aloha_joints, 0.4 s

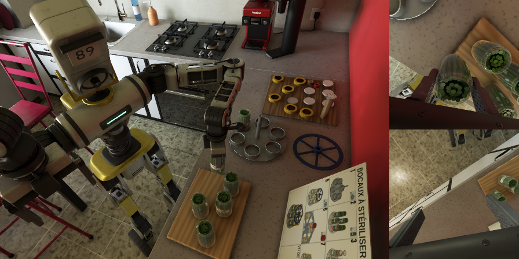R joints 157 49 -119 102 -45 107 -131, 330 -240 1298, 0 0 -100, 0 100 0, 110. L joints 85 53 -82 120 90 -95 112, 376 191 1027, -1 0 -100, 71 -70 0, 57. Torso joints 470. Base. Camera 717 -187 1725, -53 44 -73, 72 69 -10
[1.487, 0.921, -1.428, 2.091, 1.571, -1.661, 1.956, 0.52, 2.739, 0.857, -2.070, 1.785, -0.784, 1.859, -2.288, 1.00, 0.470, 0.000, 0.000, 0.000]

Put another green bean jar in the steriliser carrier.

[1.552, 1.178, -1.385, 2.039, 1.644, -1.725, 1.656, 0.40, 2.738, 0.861, -2.071, 1.792, -0.786, 1.856, -2.286, 1.00, 0.471, 0.000, 0.000, 0.000]
